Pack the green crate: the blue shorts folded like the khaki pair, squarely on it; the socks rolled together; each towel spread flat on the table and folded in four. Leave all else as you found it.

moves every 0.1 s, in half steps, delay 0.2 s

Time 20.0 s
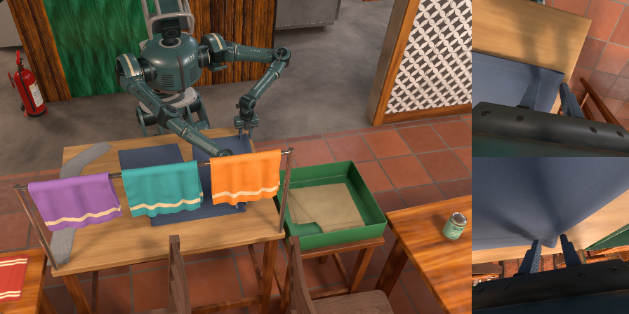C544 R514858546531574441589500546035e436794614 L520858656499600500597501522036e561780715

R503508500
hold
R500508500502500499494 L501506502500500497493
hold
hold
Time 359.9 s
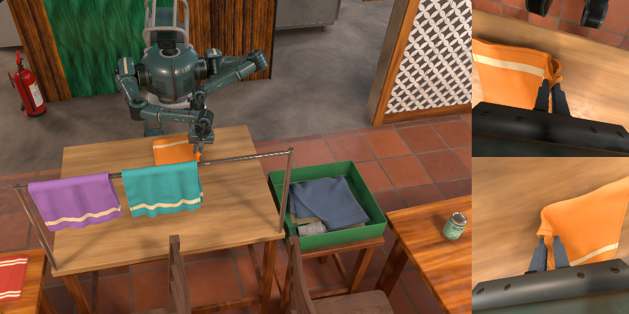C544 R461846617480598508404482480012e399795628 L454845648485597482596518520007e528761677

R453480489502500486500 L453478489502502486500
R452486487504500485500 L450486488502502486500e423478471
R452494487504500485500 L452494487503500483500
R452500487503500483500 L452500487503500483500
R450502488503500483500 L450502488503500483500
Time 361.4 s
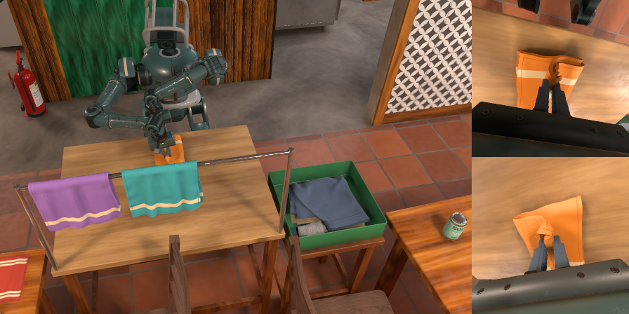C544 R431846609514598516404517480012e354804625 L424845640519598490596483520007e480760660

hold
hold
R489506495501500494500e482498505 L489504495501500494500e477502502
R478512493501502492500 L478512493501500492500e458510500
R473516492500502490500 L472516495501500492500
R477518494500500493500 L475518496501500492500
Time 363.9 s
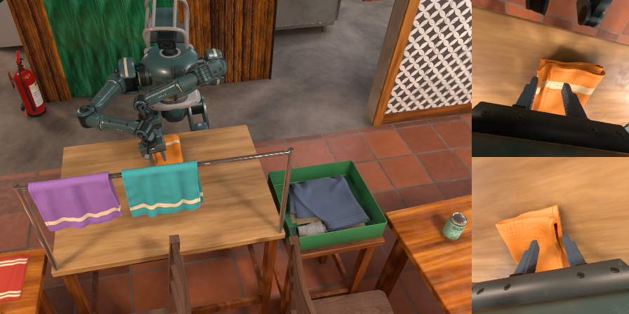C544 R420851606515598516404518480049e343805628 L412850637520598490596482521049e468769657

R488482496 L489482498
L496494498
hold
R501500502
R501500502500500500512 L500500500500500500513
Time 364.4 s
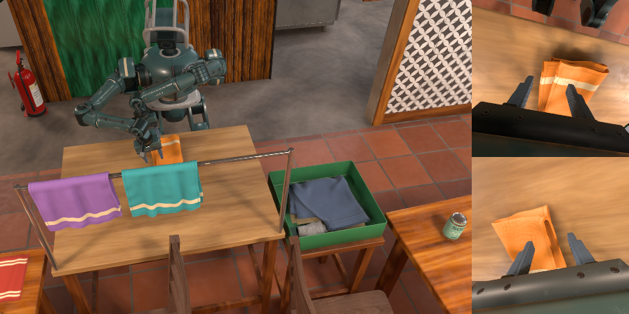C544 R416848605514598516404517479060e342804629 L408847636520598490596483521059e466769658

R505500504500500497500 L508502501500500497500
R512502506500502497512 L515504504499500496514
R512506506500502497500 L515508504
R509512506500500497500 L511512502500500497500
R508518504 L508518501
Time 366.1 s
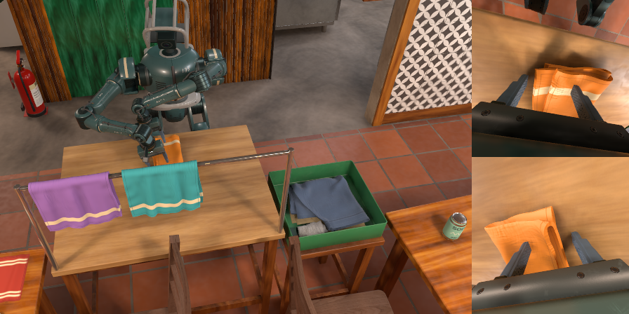C544 R419856607518597516404521480074e342809629 L412855638524597491596479521079e468775655

R501506502
R501506502 L503504500
L501506502
hold
hold
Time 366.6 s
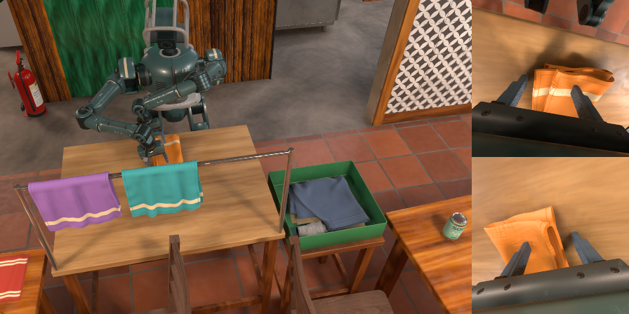C544 R419857607518597516404521480074e342809629 L412856637523597490596479521079e468776654

R501506502
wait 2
R503508500500500500494 L503506500500500500491
R506508501501500504500 L508508501501500502500
R508508501500500503488 L511506502501500502488
R509504503502500499500 L514504502500502497500
R507502503502500496493 L511500502501502494490
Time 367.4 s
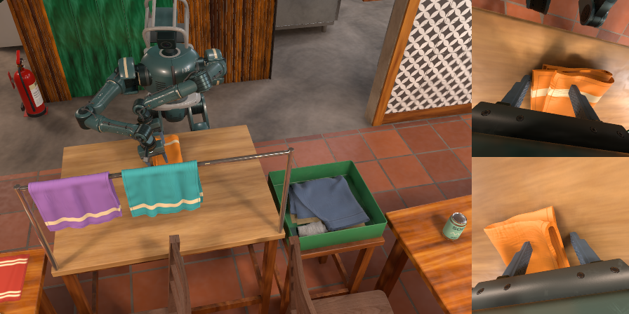C544 R420857607515598515404518480065e343809629 L412856638521597490596481521066e470776654

R509502503503500493500 L511502502503500493490
R508502501501500494493 L508502501503500493493
R509502503501500494500 L508502501501500492500
R508504501501500492490 L508500501500500493493
R508504501501500492490 L508502501501500492500
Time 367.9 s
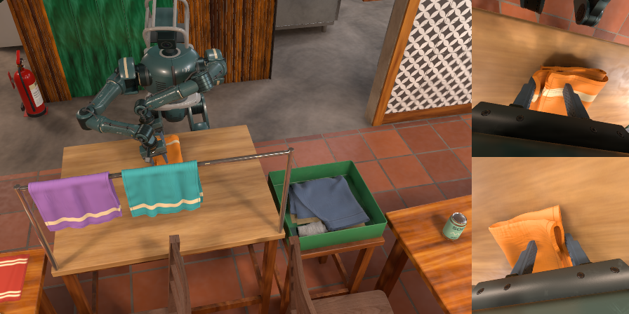C544 R422857608519597516405522480048e343810629 L415856638526596491595476520047e469776654

R507502500501500492493 L508502501501500492493
R508504501503500491500 L508504501501500492500
R506504501501500492494 L507502500501500494494
R508506501 L508504501
R507506500500500500494 L507504503500500500493
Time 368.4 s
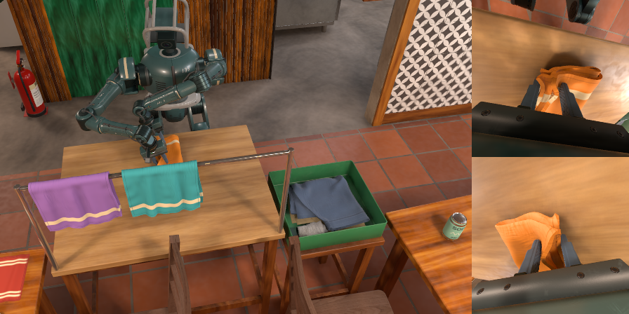C544 R424857608527595518407530481030e341812630 L417856639533594492593469520030e467776655

R508506501 L507504500
R504506499501500502492 L506504501500500500492
R506506501 L506506501
R506508501500500500490 L507506503501500502490
R507508500 L508506501
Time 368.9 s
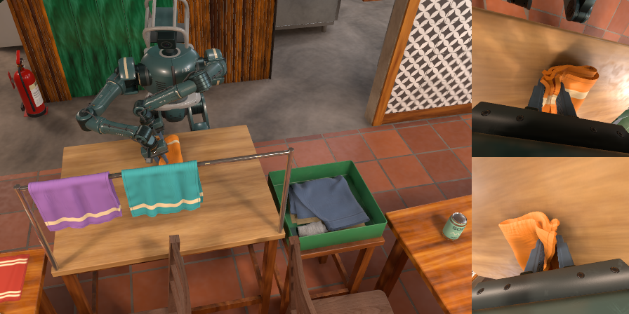C544 R426857609528594518407531481019e343812629 L419856639534594492593468520019e468776654

R507508500501500502492 L507506503501500502492
R506508501501500502492 L507506503502500499493
R506508501501500502493 L504506502501500502494
R503508500500500500493 L501506502501500502494
R502508499500500500493 L501506502501500502494
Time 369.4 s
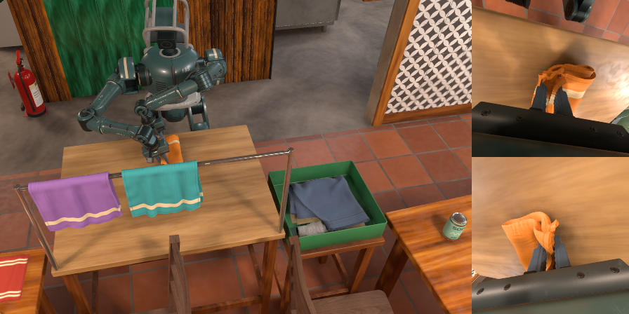C544 R427857609528594518407532481014e344812629 L420856639534594492593468520013e469775654

R500508500
hold
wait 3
R514506502 L513506505
R529506507 L527504508
R539506507 L538502510
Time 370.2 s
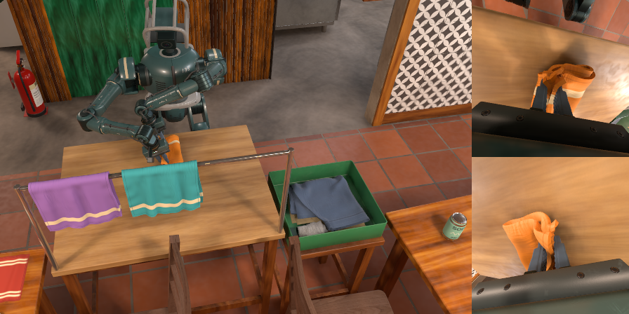C544 R427856609529594518407532481013e344812629 L420856639534594492593468520012e470775654

R539506507 L540504509
R538506505 L539504507
R536506506 L537504508
R537506508 L539504507
R536506506 L536504506
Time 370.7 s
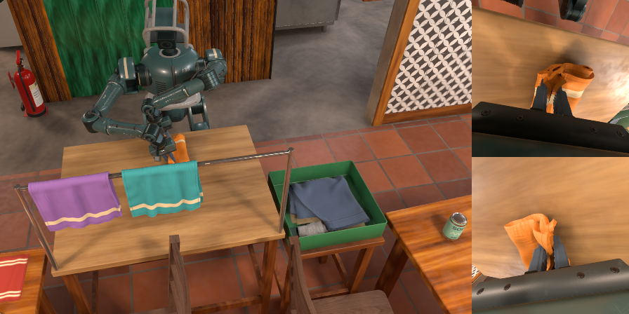C544 R436856611528594518407532481012e352812626 L429855641533594492593469520011e479772654

R524506503 L523504506
R510506500
L503504500
hold
L501504502501502502506
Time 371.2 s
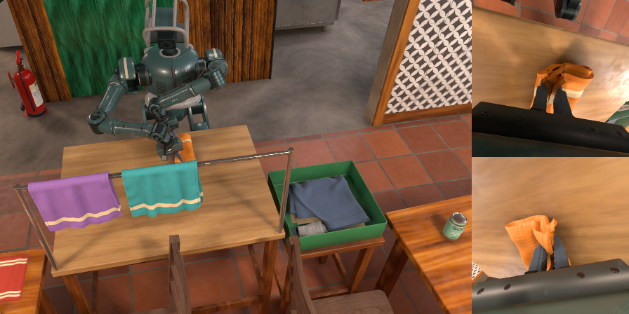C544 R442856612528594518407532481012e356812625 L435855642533594492593469520011e483771654

L500504500
L499502498502500503513
L495498496505500507500
L491496497504500509519
L485496496504500509500
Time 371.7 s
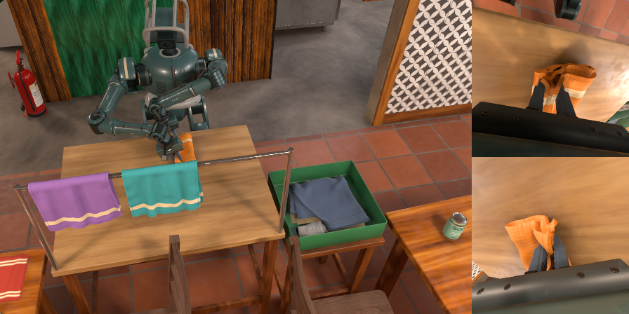C544 R442856612528594518407532481012e356812625 L435855642532594493593470520025e485772654

L483498497502500506525
L482498495501500504500e488498501
L481500497500500503513
L485504496
L492510499
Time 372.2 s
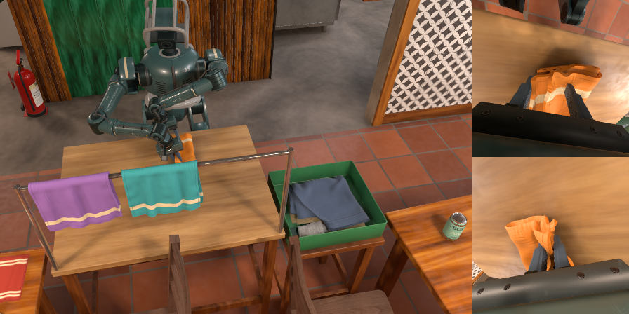C544 R442856612528594518407532481012e356812625 L431854641526596495595475519063e484772654

hold
hold
hold
L502502499
L502504499
L502506499
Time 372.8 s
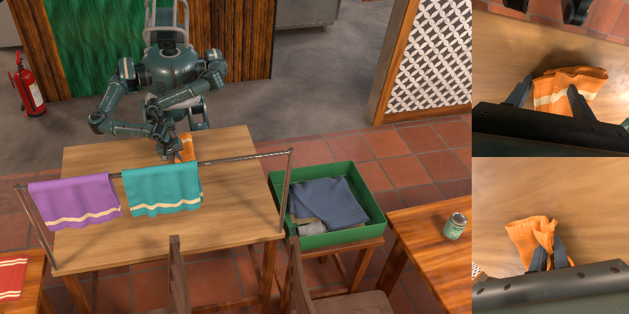C544 R442856612528594518407532481012e356812625 L429855641526596495595475519064e483773654

hold
L502506499
R500506500
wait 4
L503506500500500500494
L506506501
L508506501500500497488
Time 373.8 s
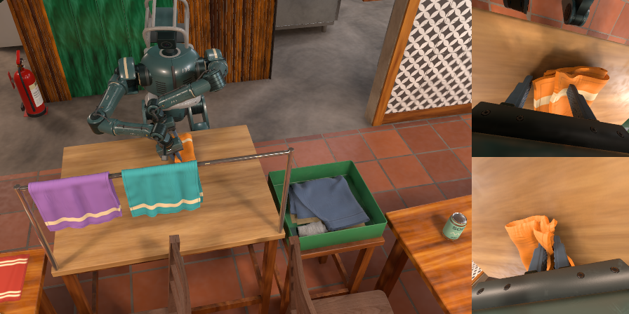C544 R442856612529594518407532481012e356812625 L429856641525597495595476519063e483773654

L510504500501500494500
L510502500501500492492
L513502501500500490500
L508502501500500490494
L508502501502500489500
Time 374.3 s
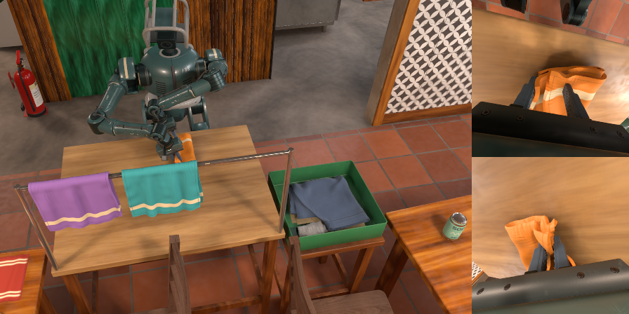C544 R442856612529594518407532481012e356812625 L431856641528596496594473519044e483773654

L507502500503500491495
L508504501503500491500
L508502501502500489494
L508504501502500486500
L507502500502500486496
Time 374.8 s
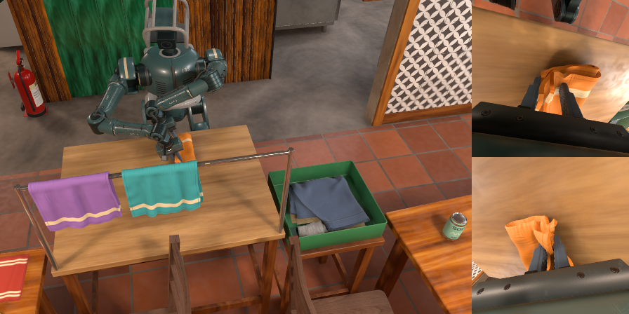C544 R442856612529594518407532481012e356812625 L432856642536593497592465519030e479774654

L507502500504500485500
L510502500503500483494
L508502501503500483500
L506502501502500486494
L506504501
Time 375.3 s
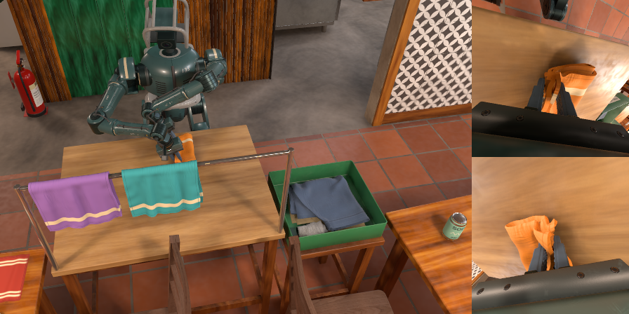C544 R442856612529594518407532481012e356812625 L434856642548588500586453518021e473775654

L507504500500500497493
L507506500
L506506501500500500493
L506504501500500500493
L504504499500500500494
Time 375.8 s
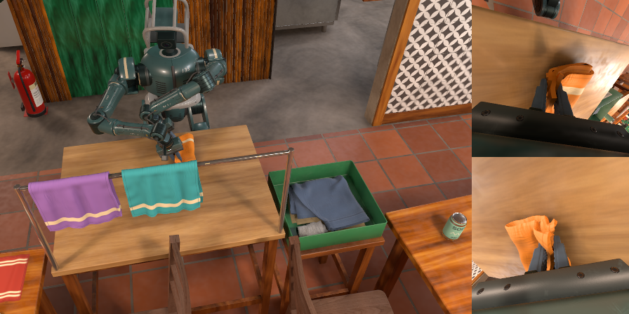C544 R442856612529594518407532481012e356812625 L435856642553585501584448517012e472776654

L503504500500500500494
L503506500500500500494
hold
hold
L500504500
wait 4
R503496500 L504494499501500504500
R507486503500500503500 L507482500499500506500
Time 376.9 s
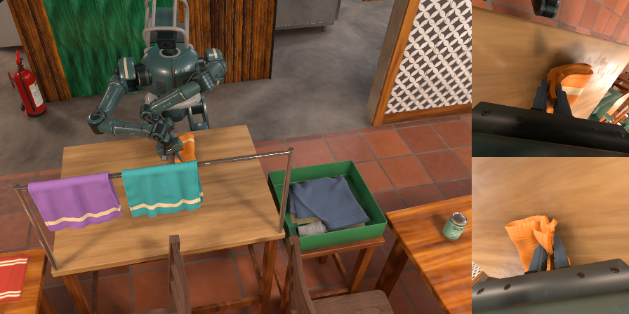C544 R442856612529594518407532481012e356812625 L436856642553585500583447517011e472775654

R514472502 L513468501499500508500
R517460503 L517458503497498509500
R518456502e520472493 L519452503497498509500
R521454502 L523452501499498508500
R527456501 L526454499500500507500
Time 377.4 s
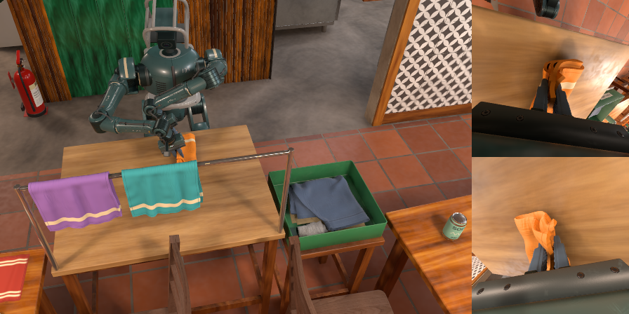C544 R445849612527595518407531481012e359808624 L439848643547588499587454518010e481769655

R530456498 L530456498499500506500
R531456495 L529456497499500506500
R528454495500500500500 L528456495499500506500
R527454493 L526456492499500506500
R523454491 L525456490497498507500e537478521
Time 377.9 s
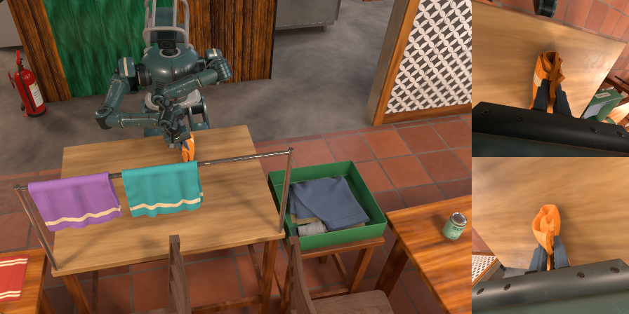C544 R453837612527595518407530481012e368802623 L446836642542591498590459518010e493763659

R520454486 L521456485499500508500e535480522
R520456483 L520456483499500508500
R516462484 L516462484500500507500
R511474488 L511474488
R504486492 L504486492500498503500
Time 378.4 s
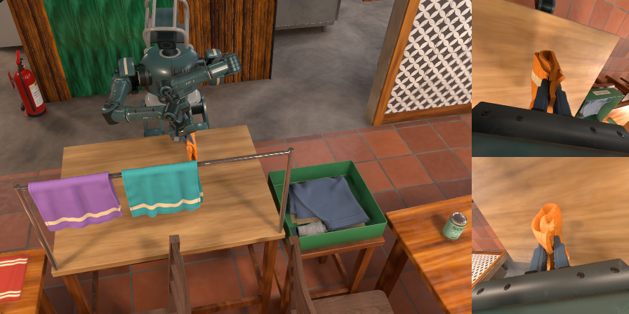C544 R458825609527595518407530480012e376795623 L452825639536593497592466519010e502758664

hold
hold
hold
hold
hold
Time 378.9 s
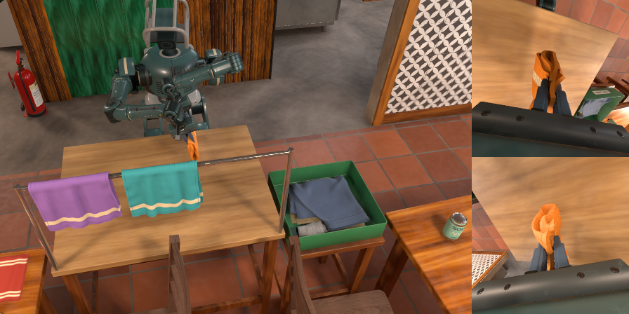C544 R459824608527595518407530480012e377794623 L453823638535594497592467520010e503758665

hold
hold
hold
hold
hold
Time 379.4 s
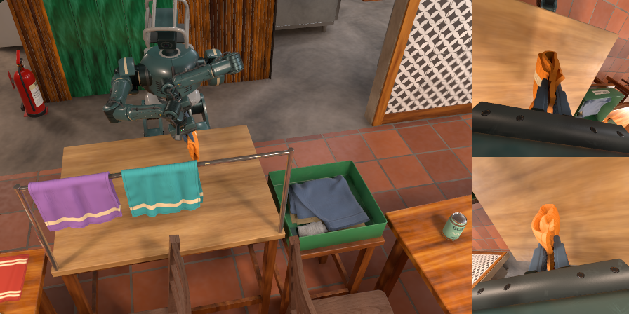C544 R459824608527595518407530480012e377794623 L453823638535594497592466520010e503758665

hold
B498504500
B493511500
B487519500
R502498503 B483526500
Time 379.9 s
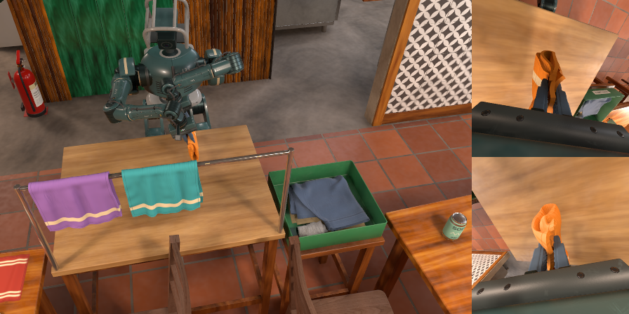C544 R460824609527594518407531481012e379794625 L454823639535594497592466520010e504758666

B481530499
B481530499
B483526499
B487520500
B493511500
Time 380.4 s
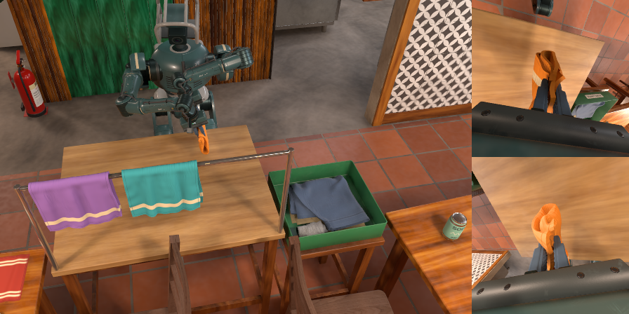C544 R472824621527595518407530481012e390794637 L466823652535594497592467520010e516758678

B498504500
B501502500
B501505500
B500509501
B500512501
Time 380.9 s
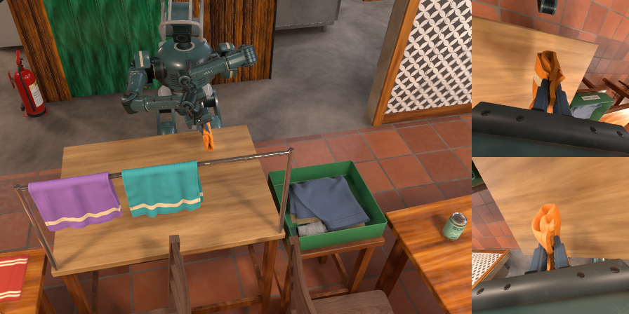C544 R475824624527595518407530481012e394794640 L469823654535594497592466519010e519758681

B500515501
B500519501
B500522501
B500524501
B500526501
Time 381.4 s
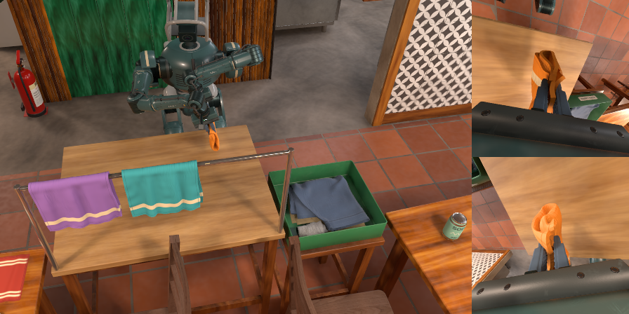C544 R484824626527595518407530480012e402794641 L478823656535594497592466520010e528758683

B500529502
B500531502
B500533502
B500535502
B500537502
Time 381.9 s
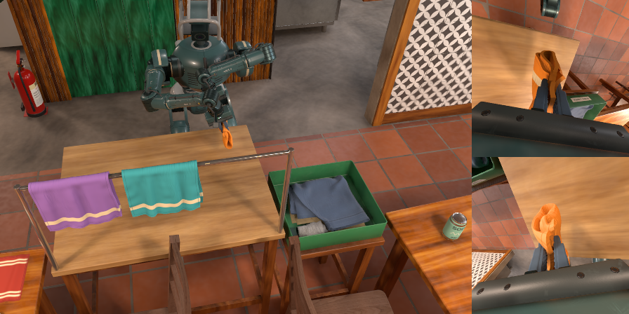C544 R499824629527595518407530480012e418794644 L493823660535594497592466520010e543758687

B500538502
B501539502
B501540502
B500540502
B500541502
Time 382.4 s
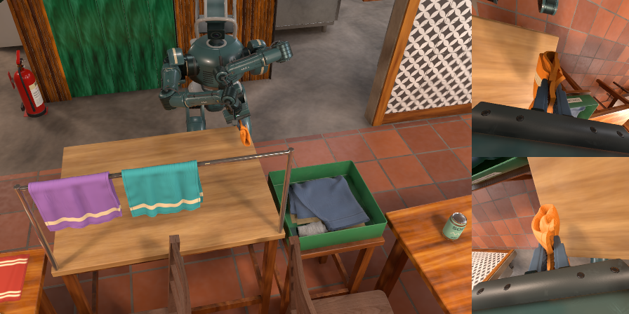C544 R520824634527595518407530479012e438794648 L513823664535594498592466521010e563758692

B500541502
B500541502
B500541502
B500541502
B500540503
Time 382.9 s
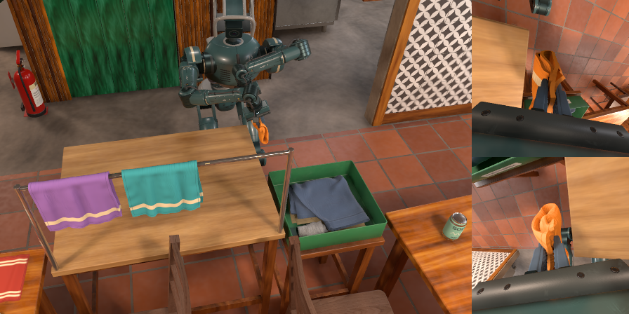C544 R541824639527595519407530479012e459794653 L534823670535594498592466522010e584758697

B500539503
B501537502
B501536501
B500534502
B500532502
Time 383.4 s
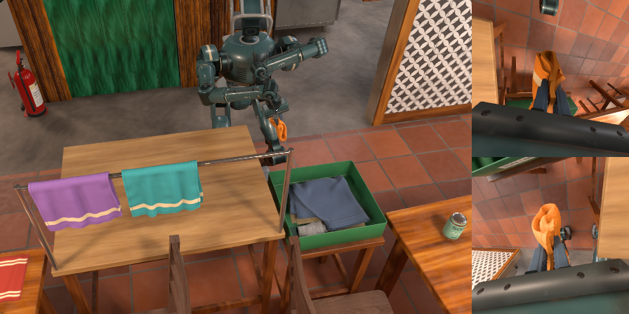C544 R562824644526595519407530478012e480794658 L555823674535594498592467522010e604758703

B500530502
B500528501
B500525501
B500522501
B500520501
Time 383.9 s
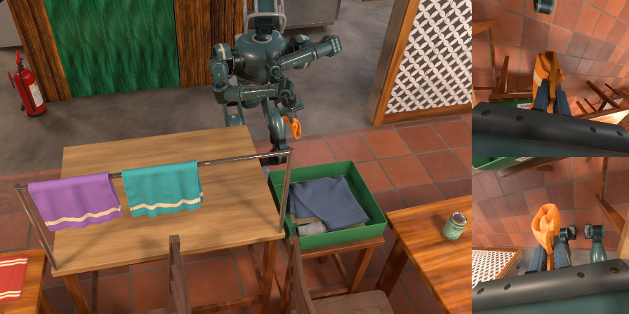C544 R577824649526595519407530477012e495794661 L570823679535594498591467523010e619758707

B500517501
B500514501
B500511501
B500508501
B501505500
